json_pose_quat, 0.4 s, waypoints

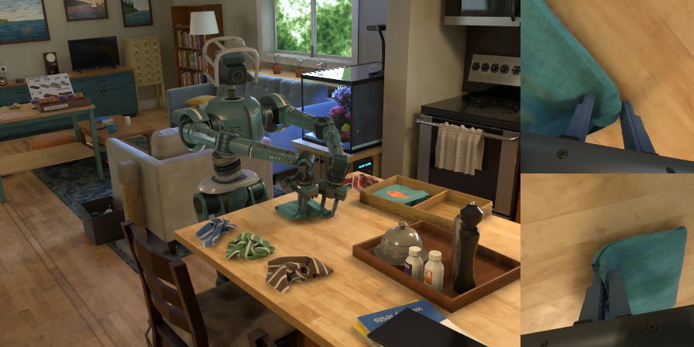R 546 -51 59, -25 10 -96, -97 -3 25, 7. L 575 53 18, -16 -14 -98, 83 52 -21, 34. Base. Camera 1931 -1220 843, -77 55 -33, 59 80 -5
{"right": {"position": [0.546, -0.051, 0.059], "rotation": [0.051, 0.705, -0.696, -0.125], "gripper": 0.007}, "left": {"position": [0.575, 0.053, 0.018], "rotation": [0.034, -0.480, -0.871, 0.102], "gripper": 0.034}, "base": [0.000, 0.000, 0.000]}

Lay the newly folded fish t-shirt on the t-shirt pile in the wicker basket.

{"right": {"position": [0.547, -0.051, 0.059], "gripper": 0.006}, "left": {"position": [0.570, 0.049, 0.016], "rotation": [0.048, -0.478, -0.868, 0.127], "gripper": 0.031}}
